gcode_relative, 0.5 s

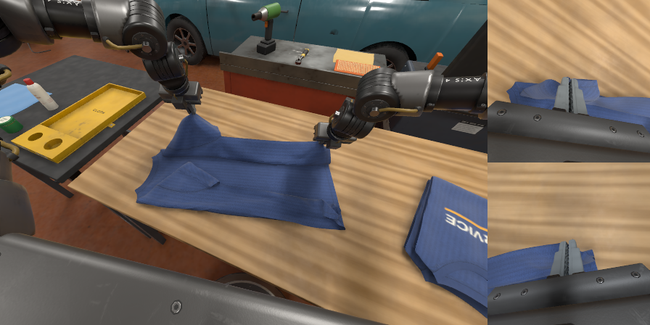R 635 -166 100, 53 3 -85, 6 -100 0, 3. L 608 296 181, 40 5 -92, 11 -99 0, 3. Base. Head 12 52. Camera 124 15 561, 61 13 -78, 20 -98 0

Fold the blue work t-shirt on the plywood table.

T1 G91 G1 X27.5 Y1.7 Z2.9 A0.0 B2.6 C0.0 S2.9
T2 G91 G1 X46.5 Y2.9 Z4.7 A0.0 B-0.2 C-5.7 S0.0
